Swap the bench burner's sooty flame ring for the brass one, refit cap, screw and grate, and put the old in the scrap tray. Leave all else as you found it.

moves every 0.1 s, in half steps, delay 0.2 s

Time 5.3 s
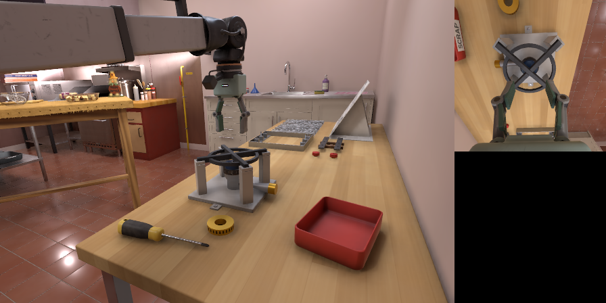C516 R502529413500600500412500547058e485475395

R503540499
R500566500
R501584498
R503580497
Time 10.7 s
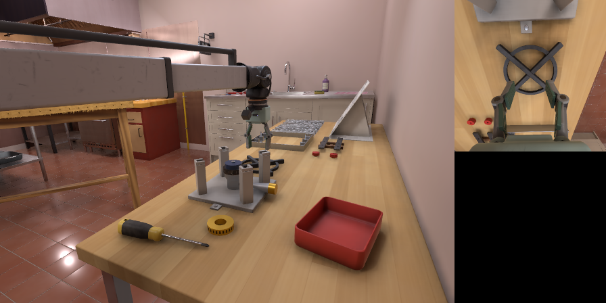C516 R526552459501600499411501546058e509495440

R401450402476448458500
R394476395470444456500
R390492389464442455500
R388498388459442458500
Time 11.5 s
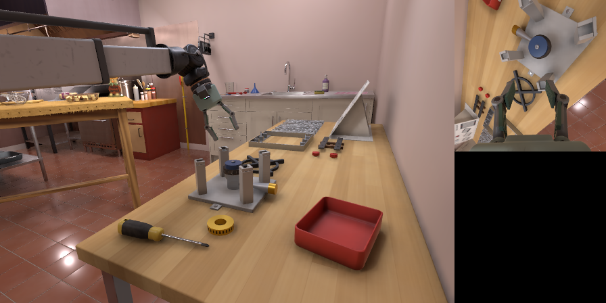C516 R495535429546587484411544487058e456487417

R387500390441456463500
R385500389439460465500
R385500389436464466500
R385500389434468467500
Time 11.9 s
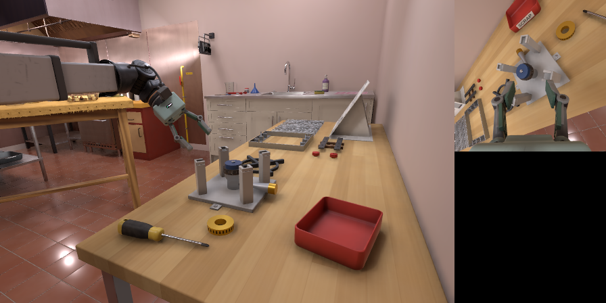C516 R477536411569569477431552450058e427496402

R385498389431472468500
R387502390429476467500
R387510390428480469500
R395534397432486471500
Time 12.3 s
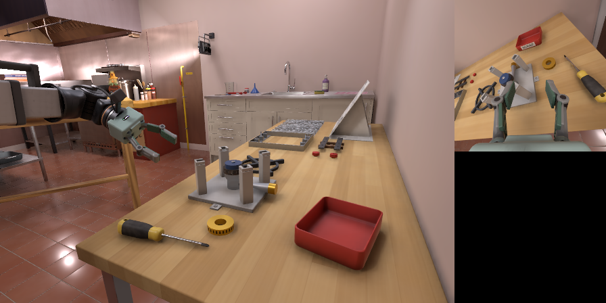C516 R458536393585544471453539421058e402508386

R405564410440490473500
R425594429452494481500
R450616452467498487500
R473618472481500493500
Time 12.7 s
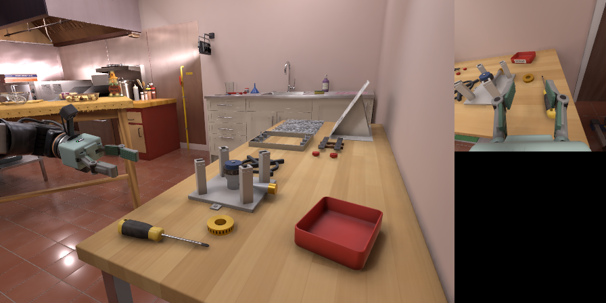C516 R440540376594516469466512407058e383524370

R488602487
R495570496
R498538499
hold
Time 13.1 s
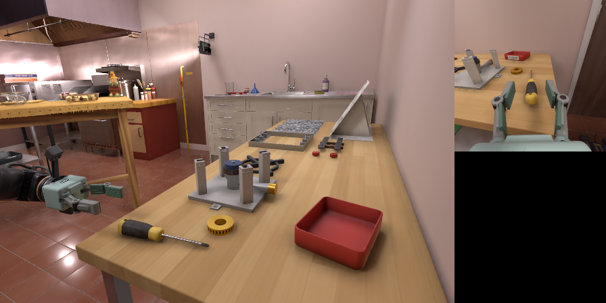C516 R434558370595505469469500405058e377544365

hold
hold
hold
R512514496
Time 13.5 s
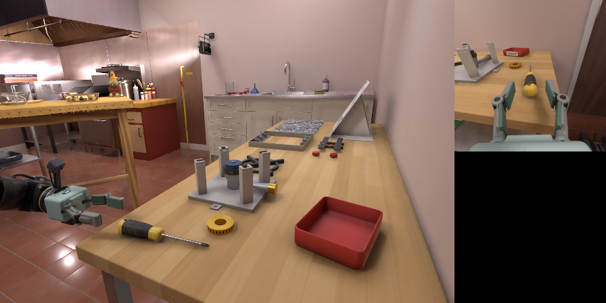C516 R433563369595505468468500405058e377548366

R523526492
R538540487
R547544485
R545536486
R537524489
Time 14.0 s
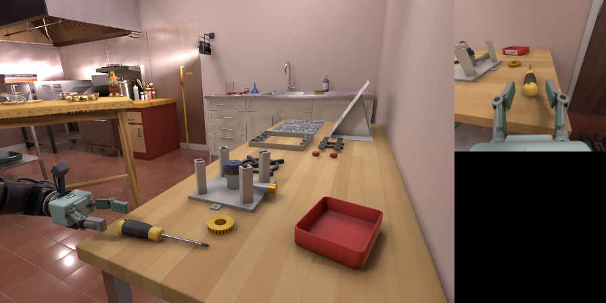C516 R436566368595505468468500405058e379551365

R523512492
hold
hold
hold
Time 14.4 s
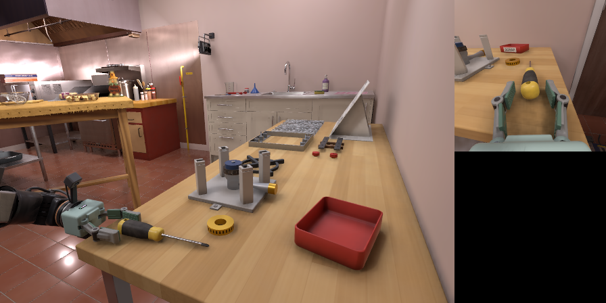C516 R443571366595505468468500405058e385555364

hold
R500500500500500500460
R500500500500500500460
R500500500500500500460
R500500500500500500460
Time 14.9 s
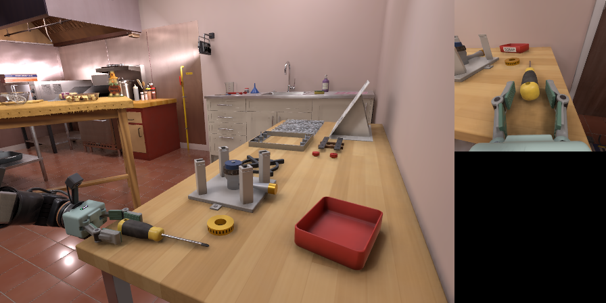C516 R443571366595505468468500405057e385555364

hold
hold
R499490502
R499474502
R499442502
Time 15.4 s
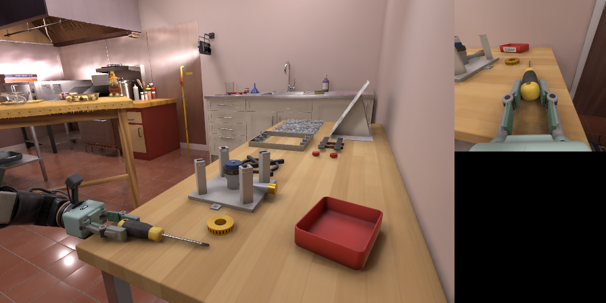C516 R443571366595505468468500405032e385555364

R498408499
R498378499
R496356500
R497344501501500498500
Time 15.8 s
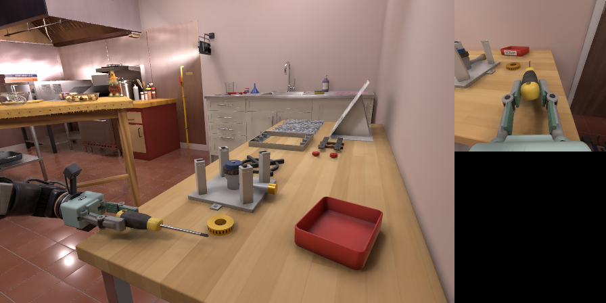C516 R443564366595506468468500405032e385548363

R497338501505500498500
R506340507520502497500
R518346514544504498500
R534366522569508500500
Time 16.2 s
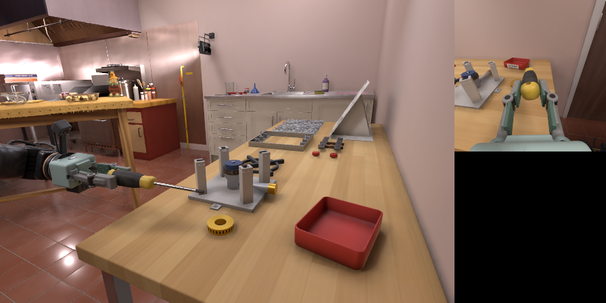C516 R443539367594507468468501405032e384527362

R548398530592514501500
R557432536606522500500
R562458538613528502500
R562472538613536502500
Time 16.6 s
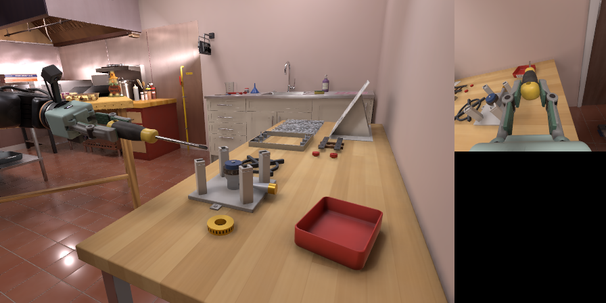C516 R447517370593519468464531412032e388504364

R560476537613542504500
R560478537611548504500
R560478537606554504500
R560480537604560505500
